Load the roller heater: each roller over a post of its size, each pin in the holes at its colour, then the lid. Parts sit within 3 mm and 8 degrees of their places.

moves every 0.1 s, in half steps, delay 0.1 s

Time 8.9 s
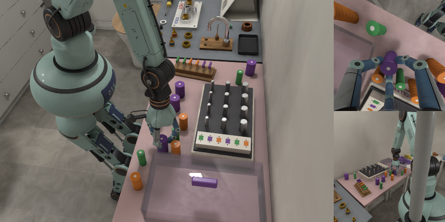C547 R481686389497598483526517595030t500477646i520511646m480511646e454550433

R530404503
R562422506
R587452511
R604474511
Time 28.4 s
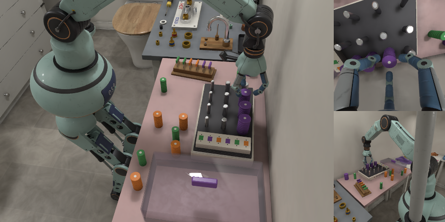C547 R554668427500600500582500557048t500468647i528516647m472516647e479567450

R516472549499534494500
R513500541499554492500
R510512536502562490500
R511516540502558488500
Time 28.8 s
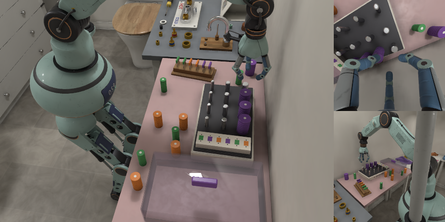C547 R557661436503600499591498541048t500468647i528516647m472516647e478563455

R517520554502544490500
R523524571501530494500
R526532585
R531538596502504498500
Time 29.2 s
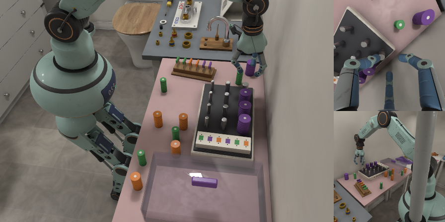C547 R561665449510600497600490501048t500468647i528516647m472516647e479563460

R532538599
R532536599
R531534594
R525530581
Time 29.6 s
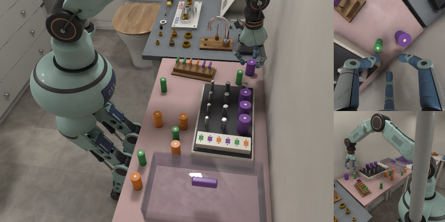C547 R568673470510599498600490499048t500468647i528516647m472516647e485571470

R516520549
R507508521
R501502506
hold
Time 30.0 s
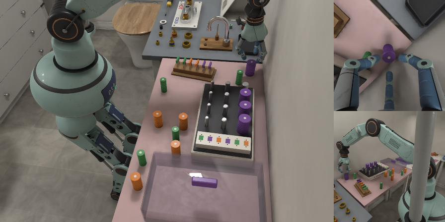C547 R572678482510599498600490499048t500468647i528516647m472516647e488577476

hold
hold
hold
R500524500t500505500i495498500m505497500
R498546500
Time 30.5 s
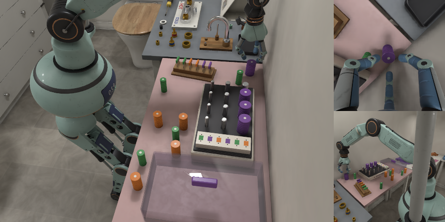C547 R572678483510599498599490499048t500468647i528516647m472516647e488577476

R498550500t500505500i495498500
R500542500t500505500i496497500m505497500
R500526500t500505500i496497500m505497500
R500510500t500505500i496497500m505497500
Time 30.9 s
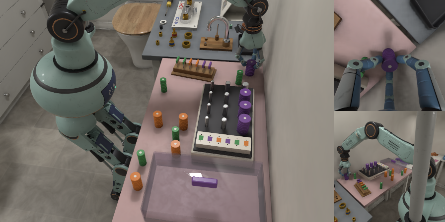C547 R572687483510599498599490499036t500474647i523513647m477513647e490582476

R500502500t500501500i499499500m502499500
Rt500504498i494497497m507496497
Rt500508496i488494494m512493494
Rt500511495i485492493m515491492
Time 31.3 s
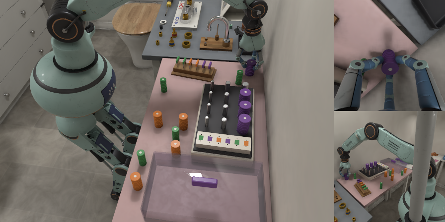C547 R572689483510599498599490499031t500477646i521512647m480512647e491582476

R498496498i486492494m514492493
R495468491
R493438479500498500500
R483424455500492500500
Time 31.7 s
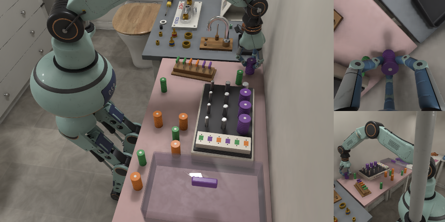C547 R571684481510599498599490500030t500477646i520511646m480511646e490580475

R475426433500486500500
R469430418500482500500
R466440411500482502500
R465450407500484502500
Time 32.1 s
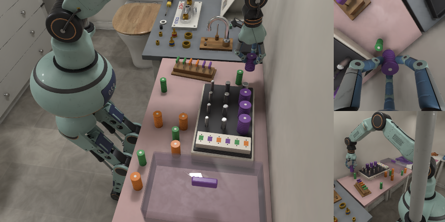C547 R565669466511599499599489511030t500477646i520511646m480511646e482567469

R465458405500484502500
R468464412500484502500
R472468422500486500500
R482480450
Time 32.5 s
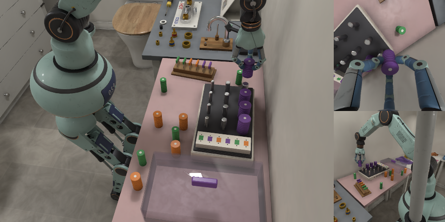C547 R558660446511599501597489523030t500477646i520511646m480511646e475560460

R491492480498498502500
R499498494498498502500
hold
R500500500
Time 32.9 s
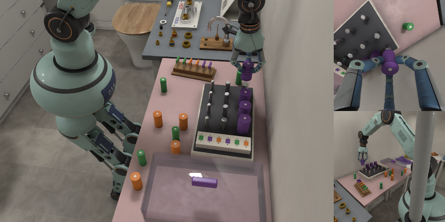C547 R556658441510599501596490526030t500477646i520511646m480511646e473558457

hold
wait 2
R502520500
R504540499502500502500
R502542498
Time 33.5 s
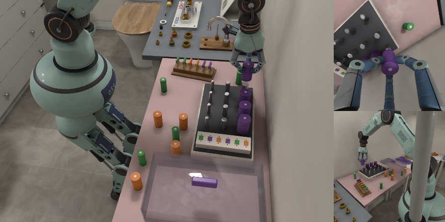C547 R556659441510599500596490525030t500477646i520511646m480511646e474558457

R502536498
R500542500
R498550502
R500546500
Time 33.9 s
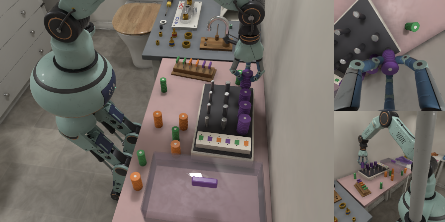C547 R557669441509600501596491525030t500477646i520511646m480511646e478563456

R500534500
R498518500
hold
R500500500
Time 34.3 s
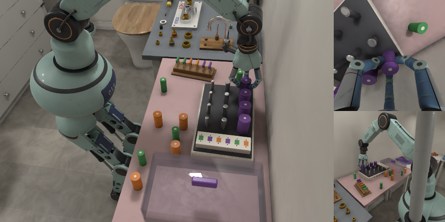C547 R557676441509600501596491525030t500478646i520511646m480511646e480566455

hold
Rt500507497i490495495m510493495
R500498500t500502499i496498499m503498499
Rt500499500i501501500m499501500
Rt500497500i503502500m498502500
Rt500495500i504502500m496503500
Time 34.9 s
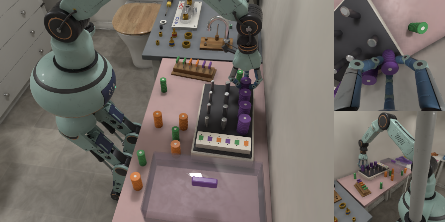C547 R557676441509600501596491525032t500476646i521512647m479512647e480566455

Rt500492500i506504500m493504500
Rt500494500i505503500m494503500
Ri503502500
R500490500t500501500i498499499m503498499
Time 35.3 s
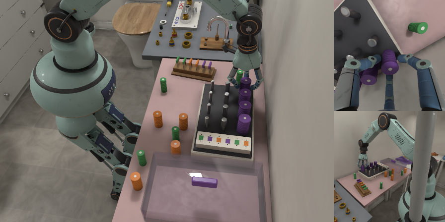C547 R557676441509600501596491525044t500470646i526515647m474515647e480566455

R500460500t500505499i492496498m508495498
R496430497t500501500i499500500m501500500
R482414485t500503499i496497499m504498499
R465424470500502500500t500499501i501500501m500500501
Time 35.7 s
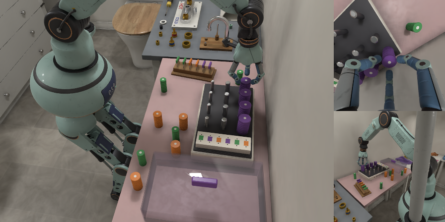C547 R557668441510600501596490525039t500471646i523514645m477513646e477562456

R441462450498504502500t500504499i495497498m506497498
R426498433496508501500t500500501i502501501m498501501
R420518430496510501500
R420524432493510503500
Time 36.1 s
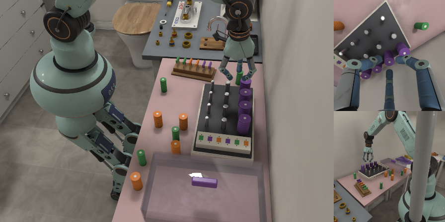C547 R545659430510600499597491522035t500473646i522512645m480512645e467552453

R420524432493510503500
R418526430493510503500
R417526429493512503500
R418526430494512501500
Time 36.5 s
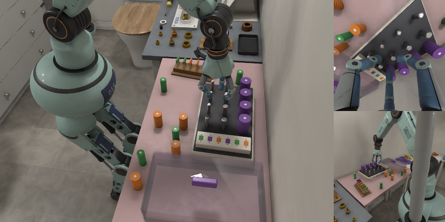C547 R527664415508599494599493515040t500471647i525514646m476514647e460548448

R420526430492510501500
R420528430491510503500
R420532432493510503500
R422534432494510501500
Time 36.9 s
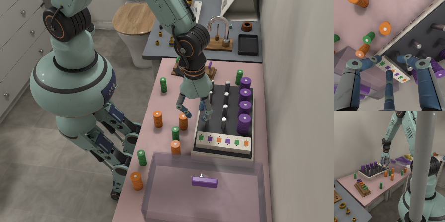C547 R509670399507599489600494507041t500471647i525514646m476514647e455547442

R431534440494510501500
R445528452494508501500
R468516472
R486506489
